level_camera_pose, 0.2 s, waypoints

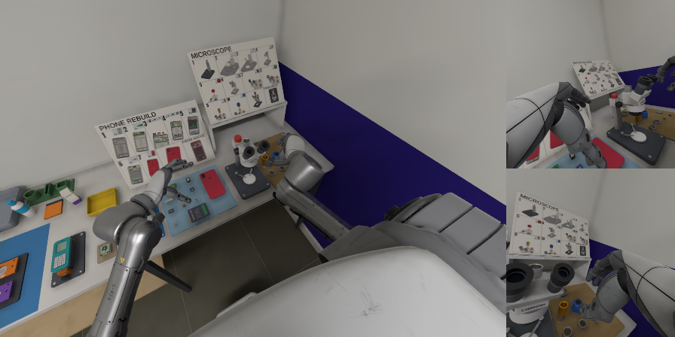R 99 501 503, -26 83 49, 30 -42 86, 45, tips 14 20 134, 26 81 136, 7 81 135, -11 43 71. L -216 519 374, 48 73 48, 9 50 -86, 104, tips 9 10 133, 25 -112 135, 7 -113 135, -11 -113 131. Base. Head -29 50. Camera 742, 0 77 64, 100 0 0
R525625376474583549530458586045t500500500i500500500m500500500r500500500 L446630343548573548509550414104t500500500i500500500m500500500r500500500 B500500500 E500500

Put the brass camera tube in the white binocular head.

R525630380475585546513456589045t500499500 L446630344 E501500
